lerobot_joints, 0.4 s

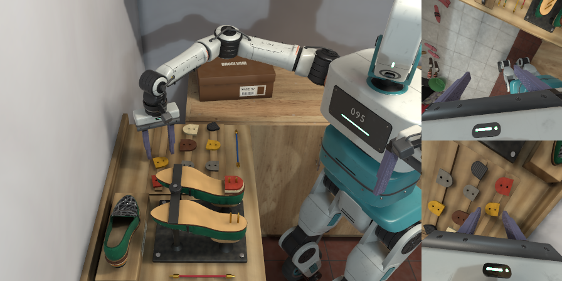R joints 103 47 -106 68 -79 87 -60, 561 -367 946, 0 1 -100, 98 -18 0, 63. L joints -5 133 39 102 -40 104 -144, 322 300 1220, 0 0 -100, 0 -100 0, 128. Torso joints 347. Camera 908 566 1857, -37 -65 -66, -87 49 0
{"right_j1.pos": 102.6, "right_j2.pos": 46.7, "right_j3.pos": -105.6, "right_j4.pos": 68.3, "right_j5.pos": -79.4, "right_j6.pos": 87.2, "right_j7.pos": -59.6, "right_grip.pos": 49, "left_j1.pos": -4.8, "left_j2.pos": 132.7, "left_j3.pos": 39.4, "left_j4.pos": 102.1, "left_j5.pos": -39.8, "left_j6.pos": 104.4, "left_j7.pos": -143.6, "left_grip.pos": 100, "t1.pos": 346.6}

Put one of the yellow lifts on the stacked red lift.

{"right_j1.pos": 102.3, "right_j2.pos": 46.7, "right_j3.pos": -105.7, "right_j4.pos": 68.7, "right_j5.pos": -79.7, "right_j6.pos": 86.6, "right_j7.pos": -59.3, "right_grip.pos": 49, "left_j1.pos": -4.9, "left_j2.pos": 132.7, "left_j3.pos": 39.4, "left_j4.pos": 102.0, "left_j5.pos": -39.8, "left_j6.pos": 104.4, "left_j7.pos": -143.6, "left_grip.pos": 100, "t1.pos": 346.5}
